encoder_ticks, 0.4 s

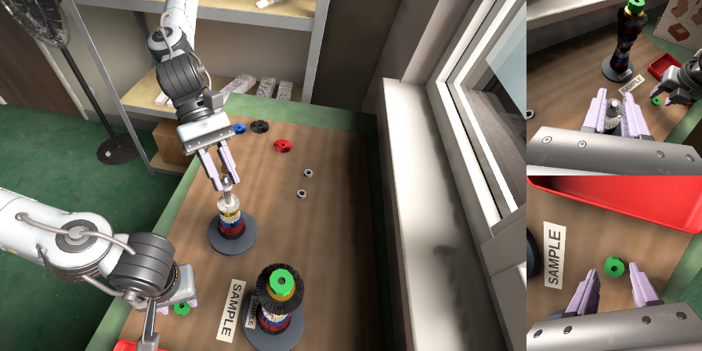R joints -11 4 -10 79 -5 -68 -111, 320 -199 54, 0 0 -100, -80 -60 0, 45. L joints 1 31 -68 106 22 -35 -160, 340 -4 227, 62 -45 -65, -59 -81 0, 24. Torso joints 724. Base. Camera 516 -263 615, -23 60 -77, 92 38 2
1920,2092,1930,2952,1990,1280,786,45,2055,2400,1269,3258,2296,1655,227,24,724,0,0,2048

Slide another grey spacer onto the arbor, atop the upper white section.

1921,2092,1930,2951,1990,1280,786,45,2059,2364,1258,3136,2290,1741,253,38,724,0,0,2048
